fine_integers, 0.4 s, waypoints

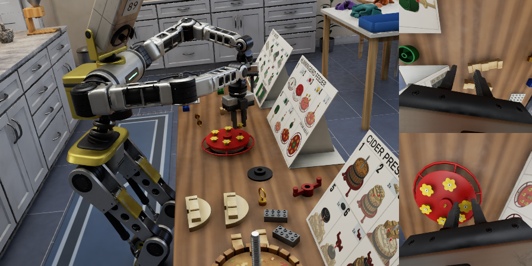R 470 94 857, -1 -1 -100, 80 59 -1, 27. L 464 373 886, 0 0 -100, -100 -2 0, 40. Base. Camera 688 -1250 1506, -24 86 -44, 97 22 -10
46975,9394,85695,-14144,-28022,208,2746,46380,37277,88648,-22479,21931,28,4046,0,0,0

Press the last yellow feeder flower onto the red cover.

47065,9398,84595,-14169,-28031,105,46,46389,37228,88669,-22480,21932,31,4046,-60,-7,0
